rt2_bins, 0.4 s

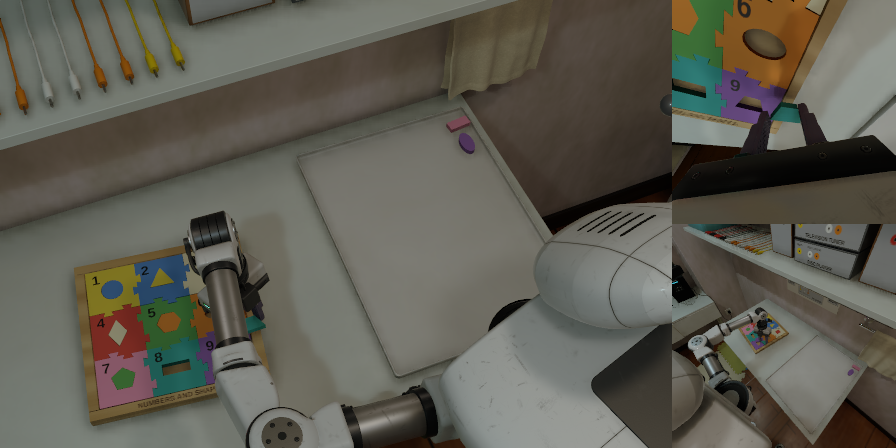R 639 219 70, -23 -4 -97, 19 -98 0, 39. Base. Camera -19 538 1426, 44 -34 -83, -60 -80 1

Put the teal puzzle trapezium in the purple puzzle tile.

0 118 167 119 128 128 102 165 128 128 128
